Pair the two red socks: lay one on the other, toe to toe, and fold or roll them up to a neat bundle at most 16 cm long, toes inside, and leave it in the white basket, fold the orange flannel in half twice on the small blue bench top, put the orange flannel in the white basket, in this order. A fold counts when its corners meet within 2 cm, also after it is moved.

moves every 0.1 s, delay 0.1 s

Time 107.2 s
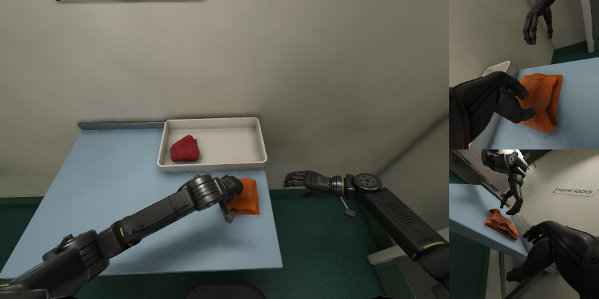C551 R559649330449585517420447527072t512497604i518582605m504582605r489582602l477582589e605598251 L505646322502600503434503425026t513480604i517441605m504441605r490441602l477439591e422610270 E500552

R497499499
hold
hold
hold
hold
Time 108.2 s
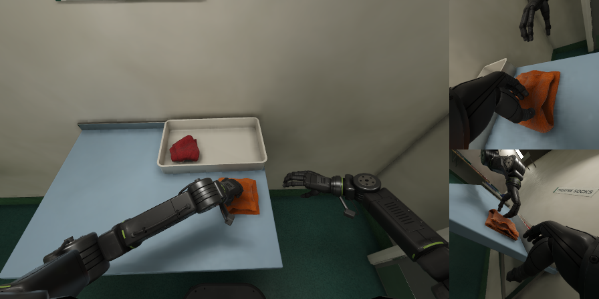C551 R559649330449585517420447527072t512497604i518582605m504582605r489582602l477582589e605598251 L505651322502600502434503425026t513480604i517441605m504441605r490441602l477439591e422611268 E500552

R490516497503494508500 L506509501500510500500
R486522496504492512500 L510504502500516500500
R483524496504491513500 L513501504500519499500t501501501
R479522497503492513500 L514501504500521499500
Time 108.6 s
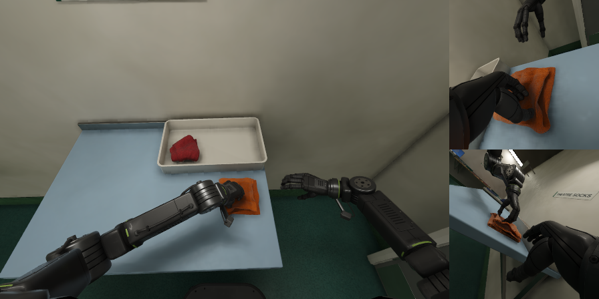C551 R557653330443581516422441522072t512497604i518582605m504582605r489582602l477582589e600601254 L507656323502600502428503431026t512480604i517441605m504441605r490441602l477439591e423610270 E500552

R476518499503493512500e474511524 L515500504500522499500
R473511501502496510500e479508519 L516501504500523500500
R472505503502498507500 L516501504500523500500
R474501503501499505500 L516501504500523500500t500499500
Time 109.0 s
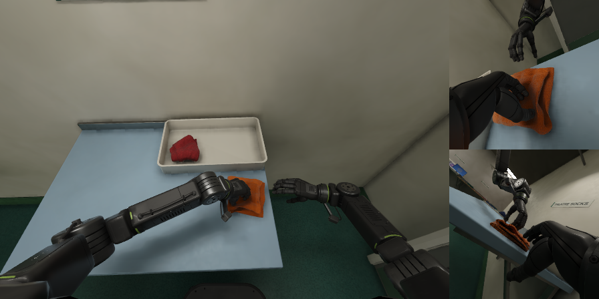C551 R549659329431571514430430514072t512497604i518582605m504582605r489582602l477582589e592606261 L512656324503600501413503450027t513481605i517442605m504442605r490441602l477439591e425606278 E500552

R478499503501500504500 L515500504500522499500i501499501
R485499502 L515500503500522499500t500498500m499498501
L515500503500521499500i501498500
L513501503500519500500t500498499i500498500
